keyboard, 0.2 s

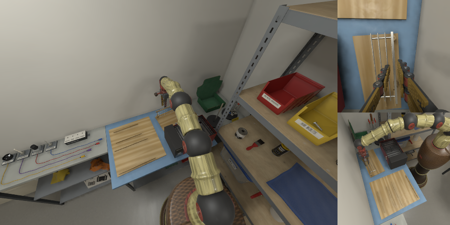R -39 876 838, -3 100 3, -47 -4 88, 19. Base. Camera 1049, 0 76 64, 100 0 0

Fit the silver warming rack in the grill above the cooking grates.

> d5 f11 w3
